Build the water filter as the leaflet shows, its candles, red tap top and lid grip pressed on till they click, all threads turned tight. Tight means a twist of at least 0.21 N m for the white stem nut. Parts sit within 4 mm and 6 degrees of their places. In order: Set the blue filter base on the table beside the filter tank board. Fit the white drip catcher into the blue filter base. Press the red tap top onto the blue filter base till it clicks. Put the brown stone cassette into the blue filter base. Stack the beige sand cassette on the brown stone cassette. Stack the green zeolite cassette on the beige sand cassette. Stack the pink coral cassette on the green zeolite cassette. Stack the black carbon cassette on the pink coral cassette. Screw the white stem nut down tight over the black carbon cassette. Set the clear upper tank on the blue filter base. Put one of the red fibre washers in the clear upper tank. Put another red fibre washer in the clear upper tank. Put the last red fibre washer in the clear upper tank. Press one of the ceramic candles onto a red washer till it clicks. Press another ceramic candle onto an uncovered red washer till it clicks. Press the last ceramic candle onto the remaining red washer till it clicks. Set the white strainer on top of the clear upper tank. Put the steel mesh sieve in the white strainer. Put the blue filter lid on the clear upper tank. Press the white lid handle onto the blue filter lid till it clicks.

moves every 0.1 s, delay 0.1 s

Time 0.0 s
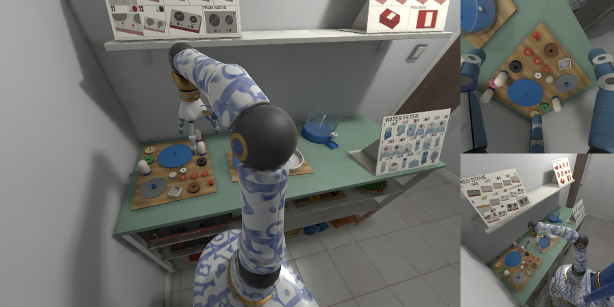C543 R470587365500600499413499450142t500418647i571541647m429541647e513536297

hold
R500498500
R500492500e500492500
R500485500e500484500
R500479500e500480500
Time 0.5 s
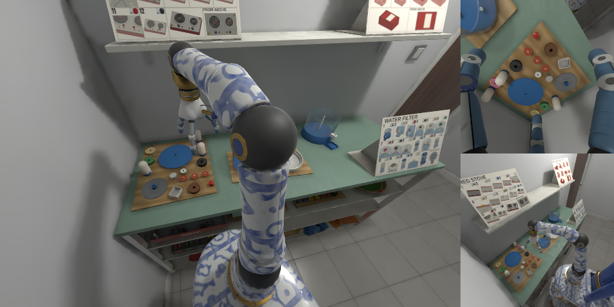C543 R470587365500600499413499450142t500418647i571541647m429541647e513537297

R500474500e500480501
R500475500e500480501
R500480500e500480500
R500481500e500480500
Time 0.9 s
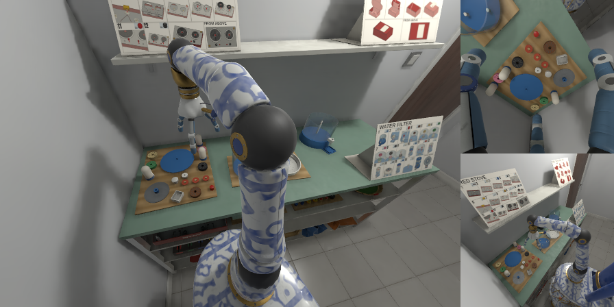C543 R470586365500600499413499450142t500418647i571541647m429541647e513536297

R500480500e500480500
R500480500e500480500
R500481500e500480500
R500481500e500480500
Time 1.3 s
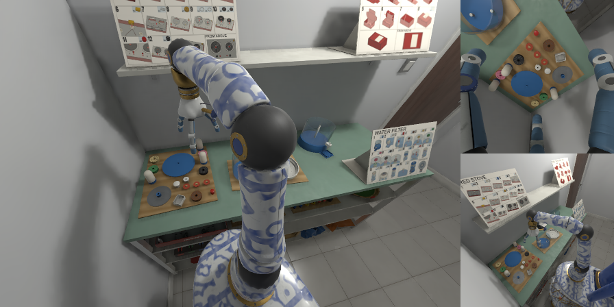C543 R470586365500600499413499450142t500418647i571541647m429541647e513536297

R501480500e500480500
R500483500e500480499
R500490500e500483499
hold
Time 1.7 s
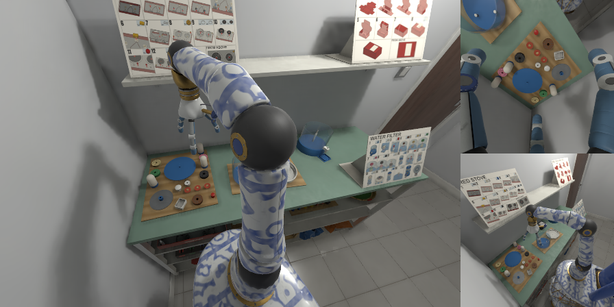C543 R470587365500600499413499450142t500418647i571541647m429541647e513537297

hold
hold
hold
hold
B500499500
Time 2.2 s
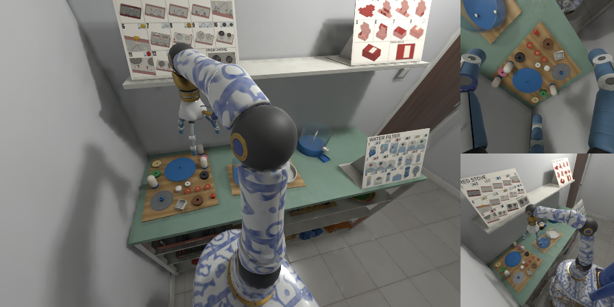C543 R470588365500600499413499450142t500418647i571541647m429541647e513536297

B500495498
B499489495
B499483492
B499476489
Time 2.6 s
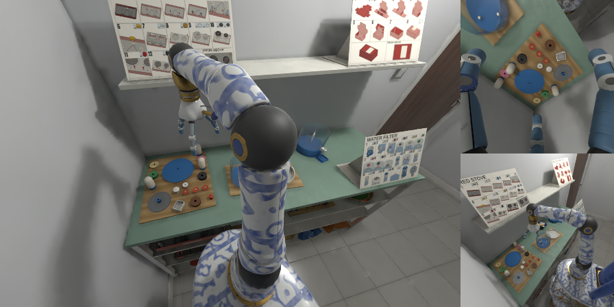C543 R470587365500600499413500450142t500418647i571541647m429541647e513536297

B499470487
B498465485
B497460482
B497455480
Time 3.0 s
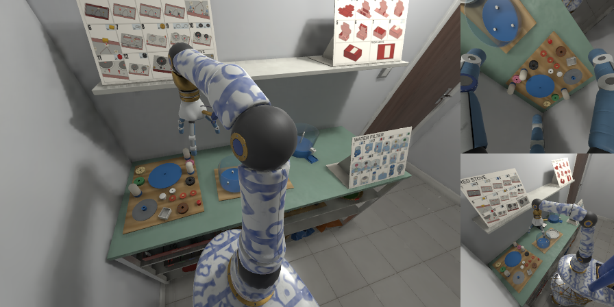C543 R470587365500600499413500450142t500418647i571541647m429541647e513536297

B497451479
B497448477
B497446476
B496445476
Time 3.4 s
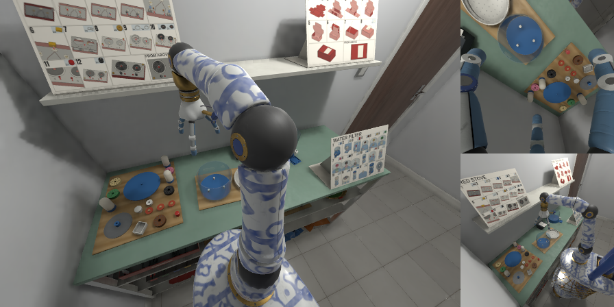C543 R470587365500600499413499450142t500418647i571541647m429541647e513536297

B496444476
B497444476
B496444475
B496446476
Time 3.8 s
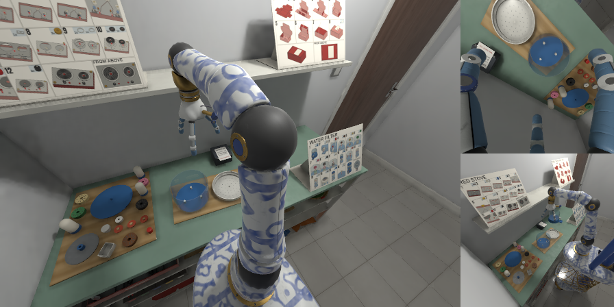C543 R470587365500600499413499450142t500418647i571541647m429541647e510536295

B497448477
B497452479
B497455480
B498460482
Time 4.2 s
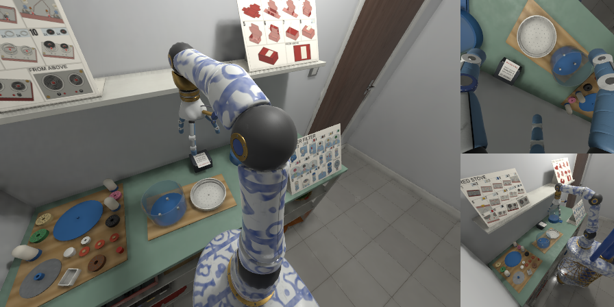C543 R470588365500600499413499450142t500418647i571541647m429541647e511536295

B498465485
B498470487
B499476489
B499482492
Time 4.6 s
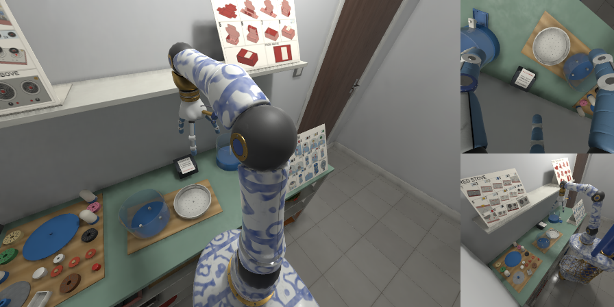C543 R470587365500600499413499450142t500418647i571541647m429541647e511536296

B499488495
hold
hold
hold
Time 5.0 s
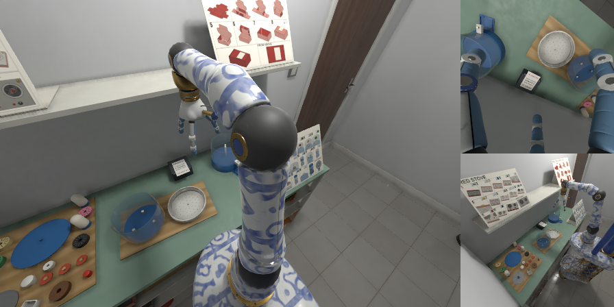C543 R470587365500600499413499450142t500418647i571541647m429541647e513536297

hold
hold
hold
R505512507
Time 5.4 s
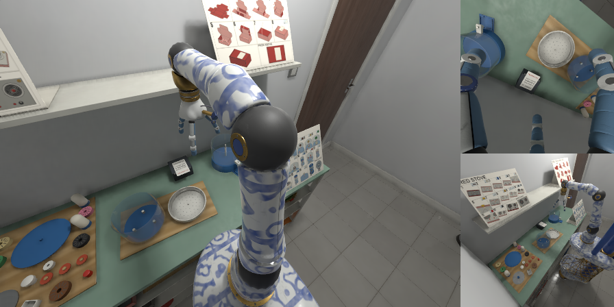C543 R470587365500600499413499450142t500418647i571541647m429541647e513536297

R512525514
R517535520
R519540522
R519542524
